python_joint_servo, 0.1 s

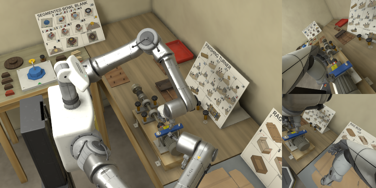R joints 55 90 -45 119 -80 62 -159, 477 -264 247, -22 12 -97, 89 43 -14, 89, tips 10 -2 134, 25 104 136, 6 104 135, -12 104 131. L joints 115 23 -105 93 -64 99 -2, 462 8 200, 0 3 -100, 13 -99 -3, 35, tips 14 -25 134, 25 -76 135, 7 -77 135, -11 -44 71. Torso joints 711. Base. Camera 127 -1173 1492, 14 73 -66, 96 -26 -9
right.servo_j([0.960, 1.578, -0.790, 2.069, -1.390, 1.078, -2.768])
right.gripper.move(0.089)
right.move_thumb(0.010, -0.002, 0.134)
right.move_index(0.025, 0.104, 0.136)
right.move_middle(0.006, 0.104, 0.135)
right.move_ring(-0.012, 0.104, 0.131)
left.servo_j([1.999, 0.395, -1.833, 1.620, -1.124, 1.725, -0.033])
left.gripper.move(0.035)
left.move_thumb(0.014, -0.025, 0.134)
left.move_index(0.025, -0.076, 0.135)
left.move_middle(0.007, -0.077, 0.135)
left.move_ring(-0.011, -0.044, 0.071)
torso.move(0.711)
base.move(0.000, 0.000, 0.000)

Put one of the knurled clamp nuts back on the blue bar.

right.servo_j([0.960, 1.579, -0.790, 2.070, -1.391, 1.078, -2.767])
right.move_middle(0.006, 0.105, 0.135)
right.move_ring(-0.012, 0.105, 0.131)
left.servo_j([2.003, 0.402, -1.832, 1.617, -1.124, 1.732, -0.042])
left.gripper.move(0.036)
left.move_thumb(0.015, -0.025, 0.134)
left.move_index(0.026, -0.077, 0.135)
left.move_ring(-0.011, -0.044, 0.070)
